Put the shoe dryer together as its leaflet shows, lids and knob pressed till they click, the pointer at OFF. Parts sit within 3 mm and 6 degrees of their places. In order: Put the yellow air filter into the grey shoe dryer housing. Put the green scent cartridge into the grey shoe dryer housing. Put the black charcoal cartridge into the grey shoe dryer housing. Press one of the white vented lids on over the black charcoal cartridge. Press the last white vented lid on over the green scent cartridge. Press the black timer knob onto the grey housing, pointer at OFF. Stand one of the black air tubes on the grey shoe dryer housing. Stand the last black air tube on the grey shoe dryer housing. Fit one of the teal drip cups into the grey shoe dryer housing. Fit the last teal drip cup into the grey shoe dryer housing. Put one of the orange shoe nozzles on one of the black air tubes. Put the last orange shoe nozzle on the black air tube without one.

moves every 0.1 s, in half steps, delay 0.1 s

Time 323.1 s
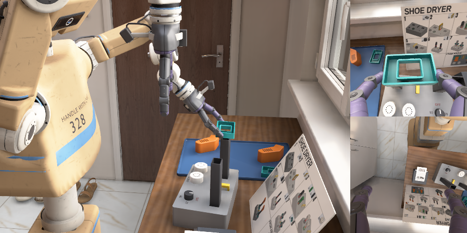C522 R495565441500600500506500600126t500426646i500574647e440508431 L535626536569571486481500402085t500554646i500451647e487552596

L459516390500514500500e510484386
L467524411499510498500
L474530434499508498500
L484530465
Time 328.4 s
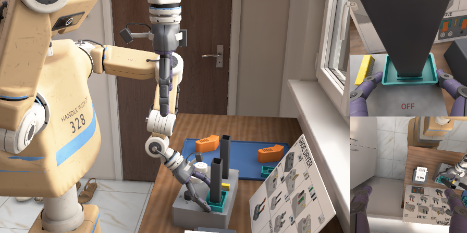C522 R495565441500600500506500600126t500426646i500574647e440508431 L527674512569569480471500404090t500556646i500449647e495585565

Li500490500
Lt500503500i500493500
Lt500499500
Lt500498500
hold
L492488502
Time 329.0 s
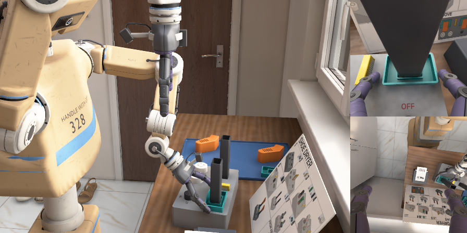C522 R495565441500600500506500600126t500426646i500574647e440508431 L527674512569569480471501404105t500561646i500440647e495585565

L486472504
L477446509493494504500
L469422514481484511500
L464400518467474519500e503448542
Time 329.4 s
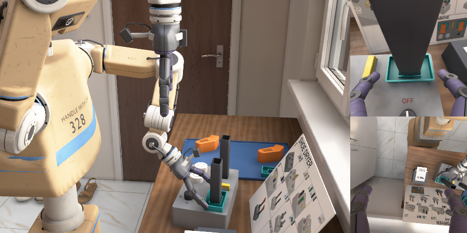C522 R495565441500600500506500600126t500426646i500574647e440508431 L524668513569570479472498404105t500561646i500440647e495583567

L464388525459464526500e498418545
Re505502501 L472388539456458532500e491398568
L484396556455454535500e478410605
L505422573456454537500e463460648
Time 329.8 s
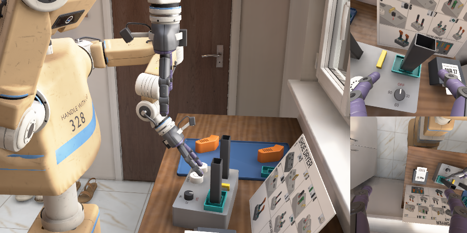C522 R495565441500600500506500600126t500426646i500574647e440507430 L518647518562574474498469405105t500561646i500440647e495567578

L533456589456452537500e449512668
L554490598459454537500e439544658
L563514593464458534500e441546617
L555514575474468527500
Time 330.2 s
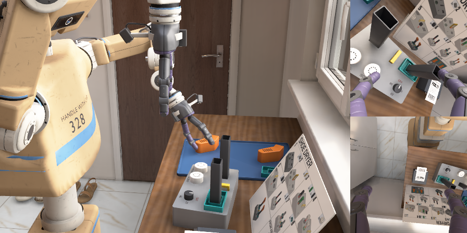C522 R495565442500600500506500600126t500426646i500574647e440508430 L523637536551581469539447425105t500561646i500440647e485566609

L536504555482480517500
L519496533491490508500
hold
L499496503500498500500
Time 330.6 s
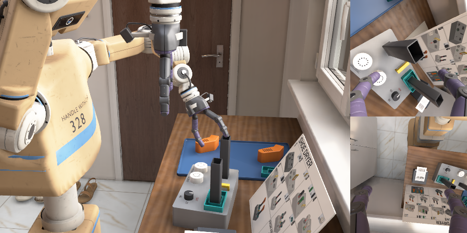C522 R495565442500600500506500600126t500426646i500574647e440508430 L532640549545583465558444441105t500561646i500440647e477570621

hold
hold
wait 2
L497496495
hold
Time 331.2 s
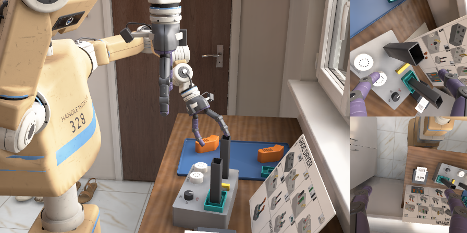C522 R495565442500600500506500600126t500426646i500574647e440508430 L532639549545583466559444442105t500561646i500440647e477570621

L497498495
hold
hold
L497496499
